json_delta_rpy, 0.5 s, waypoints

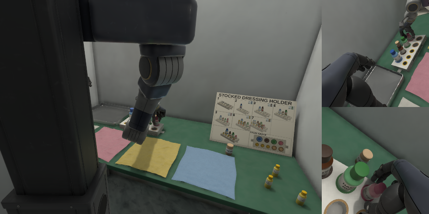R 589 -199 60, 0 0 -100, 91 -42 0, 44, tips 15 17 124, 24 76 126, 6 76 125, -10 42 63, -22 40 56. L 522 238 288, 15 -21 -97, -56 79 -26, 96, tips 15 12 123, 21 -106 124, 4 -106 125, -13 -107 122, -28 -104 102. Base. Camera -396 -202 541, 93 -2 -36, -1 -100 3

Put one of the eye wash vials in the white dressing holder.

{"right": {"position": {"x": -1.0, "y": -0.1, "z": 19.4}, "grip": 0.36, "thumb": {"thumb_x": 0.0, "thumb_y": 7.9, "thumb_z": -1.0}, "index": {"index_x": 0.0, "index_y": -5.0, "index_z": -1.0}, "middle": {"middle_x": 0.0, "middle_y": -3.0, "middle_z": -1.0}, "ring": {"ring_x": 0.0, "ring_y": -0.7, "ring_z": 2.4}, "little": {"little_x": 0.7, "little_y": -0.3, "little_z": 1.5}}, "left": {"position": {"x": -3.5, "y": -2.5, "z": 0.1}}}
